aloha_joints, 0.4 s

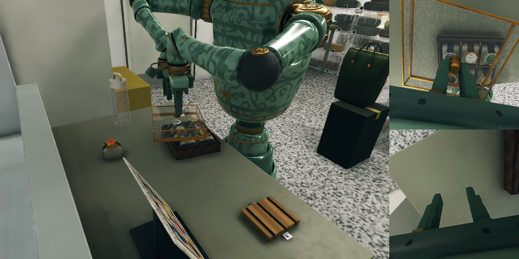R joints 106 44 -125 136 -130 78 82, 318 -181 113, -1 0 -100, 17 99 0, 41. L joints 85 26 -87 113 116 -113 103, 402 66 166, 0 1 -100, -36 -93 -1, 18. Torso joints 313. Base. Camera 782 761 539, -47 -73 -49, -85 52 3
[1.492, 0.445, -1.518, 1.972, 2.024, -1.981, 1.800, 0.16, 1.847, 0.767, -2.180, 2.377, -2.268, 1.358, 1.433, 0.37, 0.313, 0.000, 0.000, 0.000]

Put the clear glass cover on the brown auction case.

[1.509, 0.365, -1.618, 2.113, 1.974, -1.915, 2.209, 0.00, 1.848, 0.767, -2.180, 2.378, -2.268, 1.358, 1.433, 0.37, 0.313, 0.000, 0.000, 0.000]
